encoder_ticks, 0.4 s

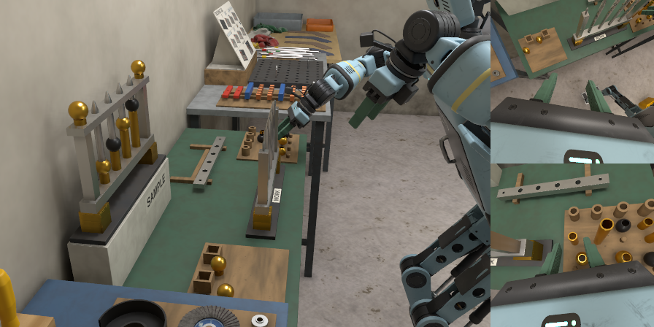R joints 99 62 -91 111 39 -48 58, 592 -298 90, 68 11 -72, 17 -98 1, 43. L joints 154 85 -86 126 -67 91 -167, 380 339 396, 41 -29 -86, -57 -82 0, 56. Torso joints 407. Base. Camera 495 1244 718, 12 -89 -44, -99 -14 0
3175,2755,1011,3308,2492,1499,2708,43,3803,3013,1071,3486,1285,3080,153,56,407,0,0,2048

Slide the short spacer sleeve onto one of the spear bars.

3154,2723,1009,3255,2486,1520,2702,43,3803,3013,1071,3486,1285,3080,153,56,407,0,0,2048
